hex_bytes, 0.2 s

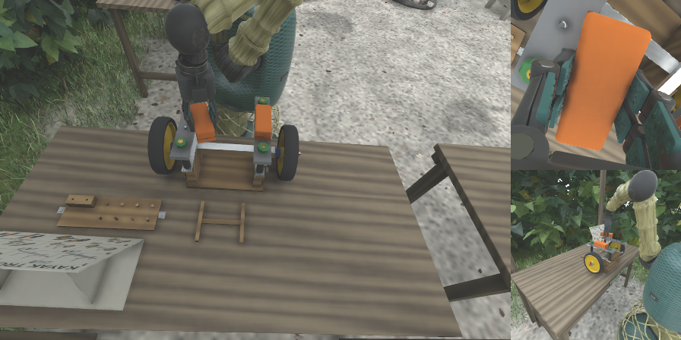R -111 467 489, 1 100 -1, 95 -1 30, 47. Base. Camera 768, 6 82 57, 100 -8 0

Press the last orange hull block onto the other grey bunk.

9C87027DF804806A29B37800800800
